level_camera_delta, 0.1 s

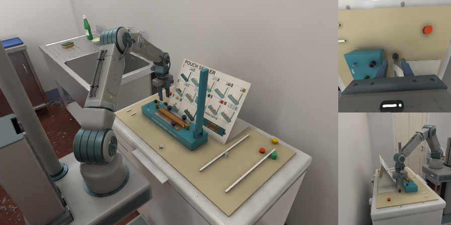R -69 689 1115, 0 100 -1, 74 1 67, 37. Base. Camera 764, -4 58 81, 100 6 0

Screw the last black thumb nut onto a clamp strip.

R501514502502496500500 B500500500
